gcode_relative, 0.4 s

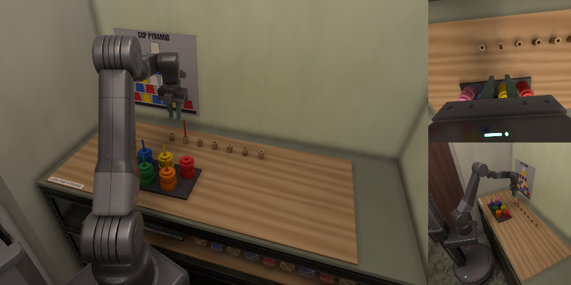R 603 293 194, -1 0 -100, 29 -96 0, 23. Base. Camera -145 -439 826, 65 47 -60, 58 -82 -1

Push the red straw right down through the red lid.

G91 G1 X56.4 Y8.7 Z-35.2
